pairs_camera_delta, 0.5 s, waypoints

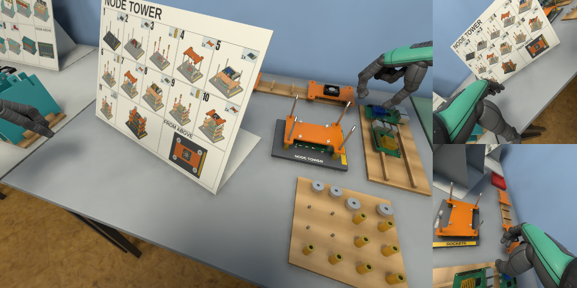R 358 -104 461, -1 65 76, -65 -58 49, 36, tips 15 21 125, 24 72 125, 6 72 125, -10 40 66, -22 39 60. L -342 13 342, 2 66 75, -55 63 -55, 96, tips 15 12 123, 21 -106 124, 4 -106 125, -13 -107 122, -28 -104 102. Base. Head 5 34. Camera 381, -2 -66 -75

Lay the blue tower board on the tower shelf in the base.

R: position x=+66 y=-4 z=+36 rotation rx=+0.8 ry=-17.6 rz=-20.7 grip=+1 thumb thumb_x=+0 thumb_y=+0 thumb_z=+0 index index_x=+0 index_y=+0 index_z=+0 middle middle_x=+0 middle_y=+0 middle_z=+0 ring ring_x=+0 ring_y=+0 ring_z=-1 little little_x=+1 little_y=+0 little_z=+0 | base forward=+0 left=+0 turn_left=+0.0
